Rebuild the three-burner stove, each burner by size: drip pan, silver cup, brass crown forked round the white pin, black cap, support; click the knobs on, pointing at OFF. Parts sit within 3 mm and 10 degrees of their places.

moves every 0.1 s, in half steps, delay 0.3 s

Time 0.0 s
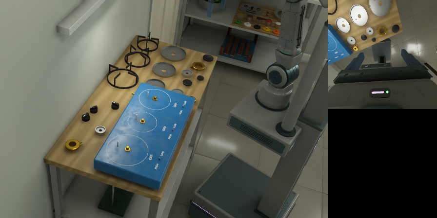C541 R587725686499600500560501580110e650658625

hold
B496500504
B487500514
B474499529
B461498544
R503498494 B450497555
R500498496 B442497561
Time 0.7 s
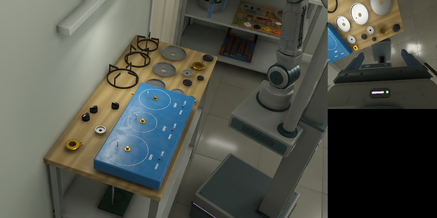C541 R588725681500600499557501582110e653658622

B436496567
B433496570
B433496571
B437496567
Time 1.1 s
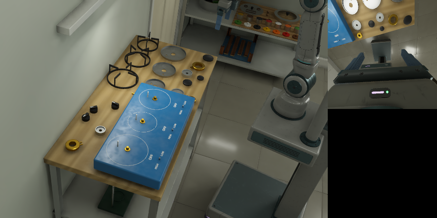C541 R595725652500600499542501591110e670658605

B443496562
B452497552
B462498538
R498502504 B475499524
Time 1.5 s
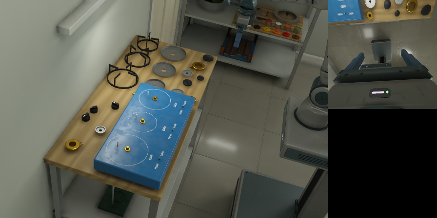C541 R610725621500600500523501597110e692658590

R498502504 B488499511
R498502504 B503499508
B517500520
B531501540
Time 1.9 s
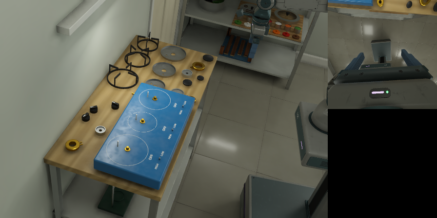C541 R619725609499600500515500599110e703658586

R494502497 B543502559
R496500496 B553503568
R496500498 B558504574
R498500498 B560504577
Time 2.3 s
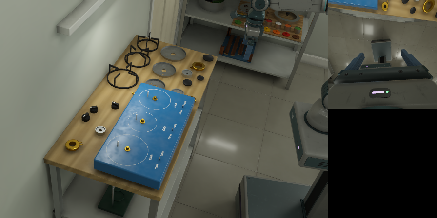C541 R606725601500600499506501600110e692658584

B557504574
B552504565
B543503554
B531502538
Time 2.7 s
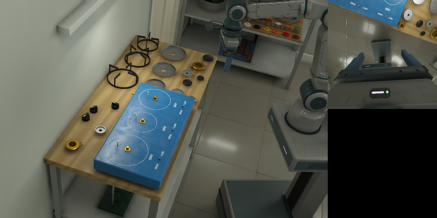C541 R582725578500600499488501599110e673658579

R502498502 B517501520
R504498504 B507501503
R503498506 B508501486
B516501470
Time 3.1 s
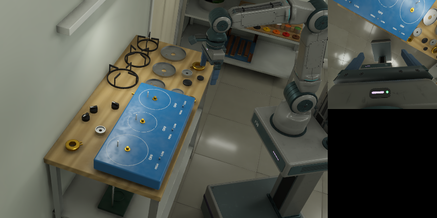C541 R567725557500600500474500596110e654658570

B526500455
B533499441
R500500502 B539498431
R500500504 B543498424
